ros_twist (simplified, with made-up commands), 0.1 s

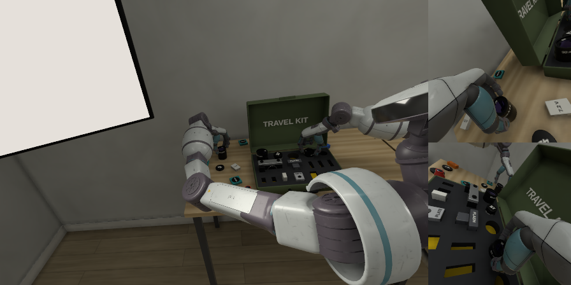R 742 -73 873, 0 2 -100, 65 76 1, 30, tips 21 24 153, 22 92 154, 9 55 79. L 938 363 873, 0 -1 -100, -68 73 -1, 60, tips 22 -17 153, 34 -97 154, 9 -99 154. Base. Camera -223 477 1601, 86 -6 -51, -15 -98 -14

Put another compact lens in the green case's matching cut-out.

right_twist: {linear: {x: 0.000, y: 0.001, z: 0.010}, angular: {x: 0.00, y: 0.00, z: 0.00}}
right_gripper: {position: 0.036}
right_thumb: {thumb_x: 0.000, thumb_y: -0.038, thumb_z: 0.000}
right_index: {index_x: -0.005, index_y: 0.037, index_z: -0.002}
right_middle: {middle_x: 0.000, middle_y: -0.006, middle_z: 0.035}
left_twist: {linear: {x: -0.001, y: 0.002, z: -0.011}, angular: {x: 0.00, y: 0.00, z: 0.00}}
left_gripper: {position: 0.053}
left_thumb: {thumb_x: 0.000, thumb_y: -0.011, thumb_z: 0.000}
left_index: {index_x: 0.000, index_y: 0.017, index_z: 0.000}
left_middle: {middle_x: 0.000, middle_y: 0.017, middle_z: 0.000}
cmd_vel: {linear: {x: 0.000, y: 0.000}, angular: {z: 0.00}}
